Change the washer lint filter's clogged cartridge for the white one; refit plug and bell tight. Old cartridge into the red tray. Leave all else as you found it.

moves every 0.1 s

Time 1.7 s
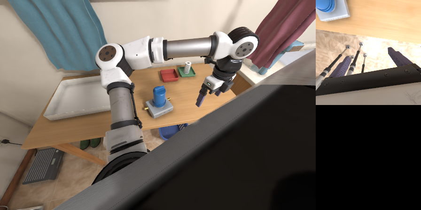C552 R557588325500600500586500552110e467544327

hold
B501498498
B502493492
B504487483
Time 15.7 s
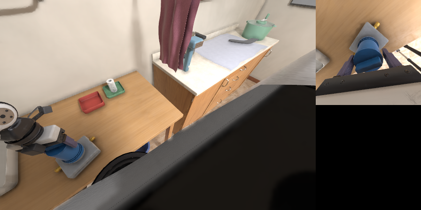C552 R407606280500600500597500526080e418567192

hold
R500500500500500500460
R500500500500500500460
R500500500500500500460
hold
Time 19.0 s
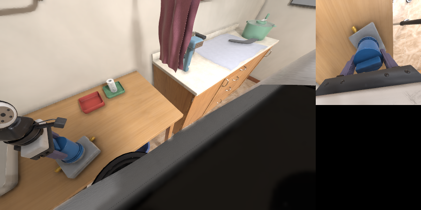C552 R407605280500600500569500427068e424545191

R500500500500445500500e500499501
R500500500500453500500
R500500500500467500512
R501500500500484500500
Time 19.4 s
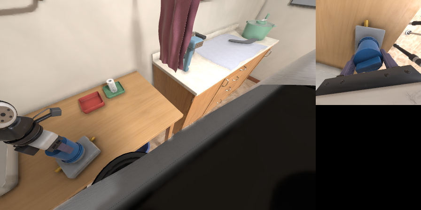C552 R407605280500600500598500478068e425543191

hold
hold
hold
hold
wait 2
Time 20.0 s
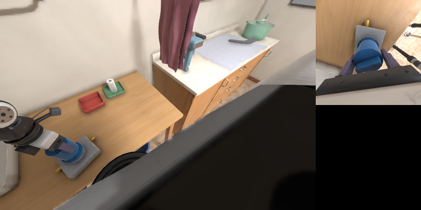C552 R407605280500600500598500479080e426542191

hold
hold
R499500500500510500500
R499500500500527500500
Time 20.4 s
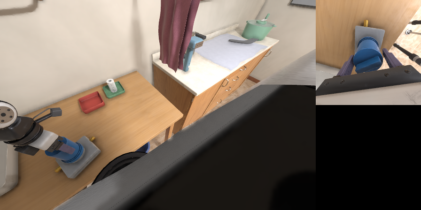C552 R407605280500600500595500469080e425543191

R500500500500543500500
R500500500500552500500e492522498
R500500500500557500500
R500500500500558500500
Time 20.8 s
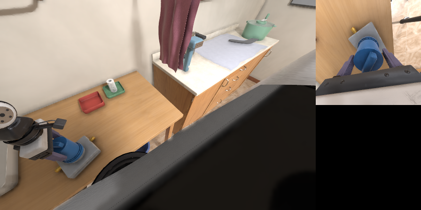C552 R407605280500600500547500412080e422551191

R500501500500559500500
R500500500500559500500e492524502
R500500500500559500500
R500500500500558500500e496514501
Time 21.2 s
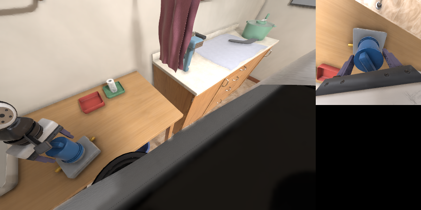C552 R407605280500600500464500407080e419560191

R500500500500558500500e500500500
R500500500500559500500
R500500500500559500500e501497499
R500501501500559500500e500498500
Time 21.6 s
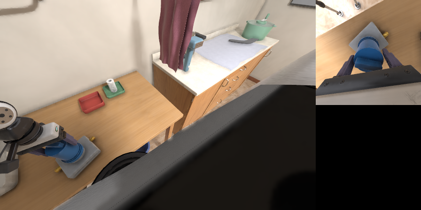C552 R407605280500600500406500466080e419561191

R500500500500559500500e499502501
R500500500500559500500e501498499
R500500500500558500500
R500500500500558500500e501498499
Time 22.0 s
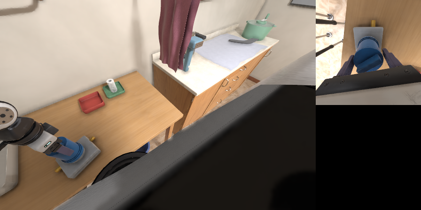C552 R407605280500600500413500549080e419561191

R500500500500559500500e501498499
R500500500500559500500
R500500500500554500500e501496500
R500500500500546500500
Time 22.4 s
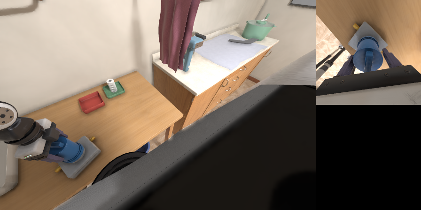C552 R407605280500600500475500597080e419561191

R500500500499532500500
R500500500500515500500
R500500500500504500500
R500500500
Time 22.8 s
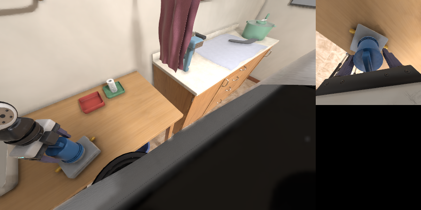C552 R407605280500600500496500600080e419562191

hold
R500500500500500500460
R500500500500500500460
R500500500500500500460
hold
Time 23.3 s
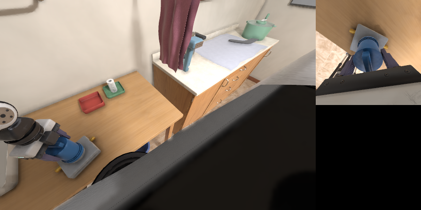C552 R407605280500600500496500600070e419562191

R500500500500500500460
R500500501500500500490
R500500501500490500490
R500500500500473500490
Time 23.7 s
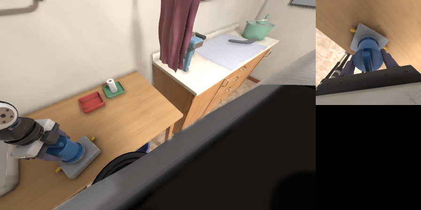C552 R407605280500600500486500599069e419561191

R500500500500457500500e505483499
R500500500500447500500
R500500500500443500500
R500500500500442500500
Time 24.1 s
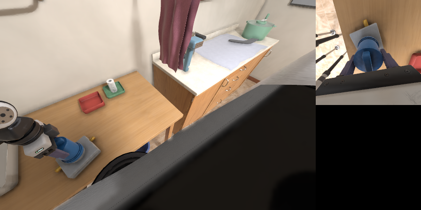C552 R407605280500600500421500562069e421554191

R500500500500442500500
R500500500500441500500e510473501
R500499500500441500500e505487501
R501499500500441500500e502495500
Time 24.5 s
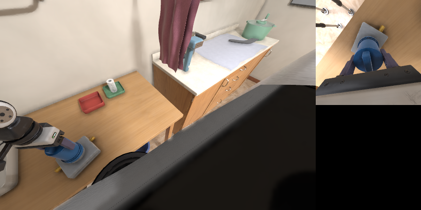C552 R407605280500600500402500481069e424545191

R501499500500442500500e499503499
R501499500500441500500e501498500
R501499500500441500500e499503500
R501499500500441500500e501498500
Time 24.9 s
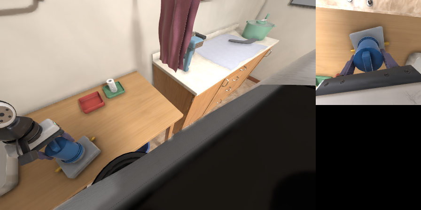C552 R407605280500600500451500413069e424545191

R501499500500442500500e499502500
R501499500500442500500e500499502
R501499500500441500500e499503500
R501499500500441500500e501498501
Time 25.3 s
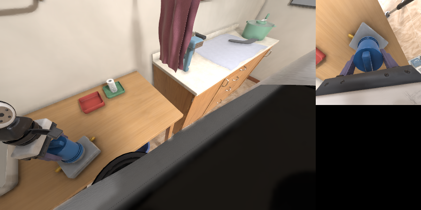C552 R407605280500600500533500406069e424545191

R501499500499442500500e499501500
R501499500499442500500e500498501
R501499501499446500500
R501499501499453500500
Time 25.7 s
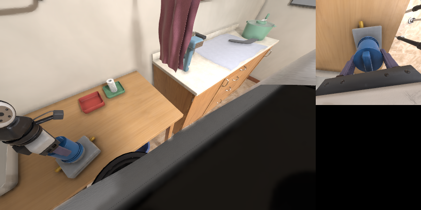C552 R407604280500600500591500459069e425543191

R501499500499468500500
R500498500500485500500
R500497500501496499500
hold
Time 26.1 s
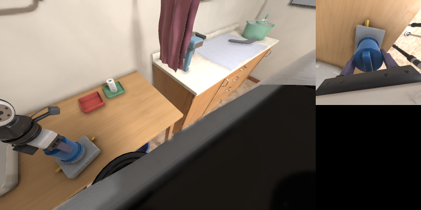C552 R407604280500600500598500479069e427539192

hold
hold
R500483500e496509498
R500465500e497507499
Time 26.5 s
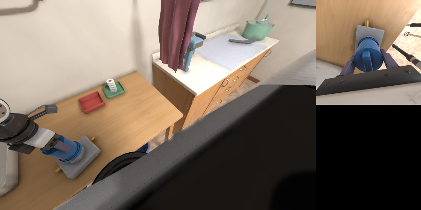C552 R407599280500600500598500479069e426541191

R499452500e500497502
R497448500e500491506
R489453506499501500500e492495513
R478464513e485496522
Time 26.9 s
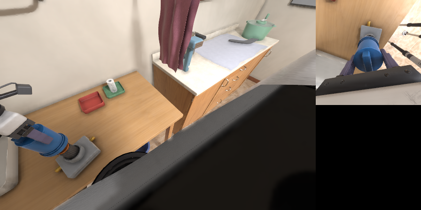C552 R404579282500600500597500478069e425539194

R461480524e479496533
R449495532e475499540
R448516533500501501500
R453535529
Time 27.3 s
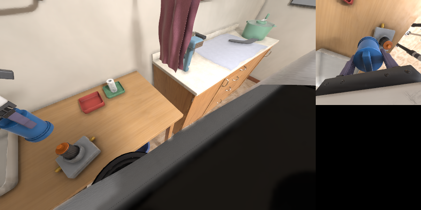C552 R385580295501600499597499477069e415539209

R464551522
R474560517501501501500e486522514
R484564511e489524507
R491562506e490528503
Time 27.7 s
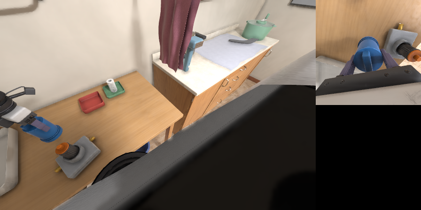C552 R375604301500600500597500476069e409549217

R496551503e493524500
R499536501500501500500
R500518500
hold
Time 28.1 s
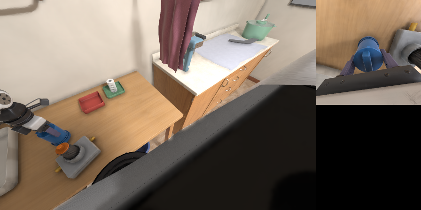C552 R374617301500600500597500475069e406556217

hold
hold
R500506500
R500512500
R500512500
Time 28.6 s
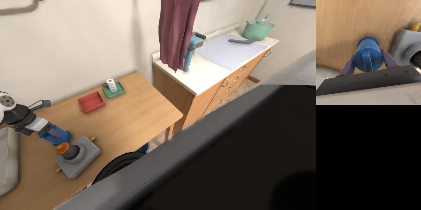C552 R374620301500600500597500476069e406558217

R500507500
R500503500
R500503500500500500500
hold
hold
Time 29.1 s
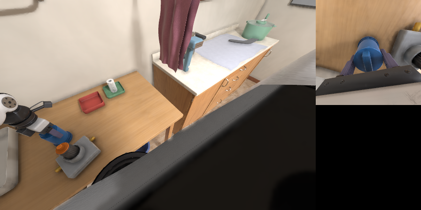C552 R374621301500600500597500476069e406558217

R500500500
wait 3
R500501500500500500519
hold
hold
